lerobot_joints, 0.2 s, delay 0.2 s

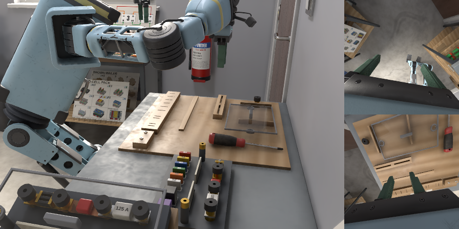R joints 122 59 -69 98 -87 112 71, 507 -371 991, -1 -1 -100, -52 -85 2, 42. L joints 13 120 35 113 121 -90 37, 418 369 1047, 0 0 -100, 0 -100 0, 110. Torso joints 343. Base. Camera 31 -1338 1255, 28 88 -39, 95 -30 0
{"right_j1.pos": 122.0, "right_j2.pos": 59.4, "right_j3.pos": -69.0, "right_j4.pos": 97.7, "right_j5.pos": -87.0, "right_j6.pos": 112.2, "right_j7.pos": 70.5, "right_grip.pos": 38, "left_j1.pos": 12.6, "left_j2.pos": 119.8, "left_j3.pos": 35.2, "left_j4.pos": 112.7, "left_j5.pos": 120.8, "left_j6.pos": -90.5, "left_j7.pos": 36.9, "left_grip.pos": 100, "t1.pos": 342.7, "forward.pos": 0.0, "left.pos": 0.0, "turn_left.pos": 0.0}

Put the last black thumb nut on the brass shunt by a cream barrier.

{"right_j1.pos": 130.6, "right_j2.pos": 49.7, "right_j3.pos": -82.0, "right_j4.pos": 81.9, "right_j5.pos": -86.7, "right_j6.pos": 106.0, "right_j7.pos": 46.8, "right_grip.pos": 38, "left_j1.pos": 12.7, "left_j2.pos": 119.8, "left_j3.pos": 35.4, "left_j4.pos": 112.6, "left_j5.pos": 121.0, "left_j6.pos": -90.8, "left_j7.pos": 36.8, "left_grip.pos": 100, "t1.pos": 340.2, "forward.pos": -0.1, "left.pos": -0.2, "turn_left.pos": 0.0}
